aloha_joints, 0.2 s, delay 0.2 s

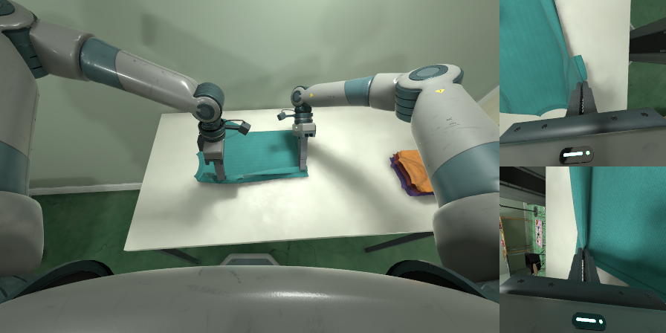R joints 84 24 -118 71 -56 94 -54, 515 -206 23, -70 -5 -71, 71 5 -70, 4. L joints 100 27 -116 122 96 -66 3, 431 95 103, -17 0 -98, -98 -5 17, 3. Torso joints 726. Base. Head 0 57. Camera 126 0 637, 54 0 -84, 0 -100 0
[1.743, 0.466, -2.031, 2.136, 1.680, -1.158, 0.060, 0.03, 1.462, 0.411, -2.066, 1.231, -0.980, 1.639, -0.941, 0.03, 0.726, 0.000, 0.000, 0.000, 0.000, 1.001]

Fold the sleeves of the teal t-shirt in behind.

[1.742, 0.449, -2.058, 2.244, 1.536, -1.132, 0.227, 0.00, 1.462, 0.410, -2.067, 1.230, -0.981, 1.639, -0.941, 0.00, 0.726, 0.000, 0.000, 0.000, 0.000, 1.001]
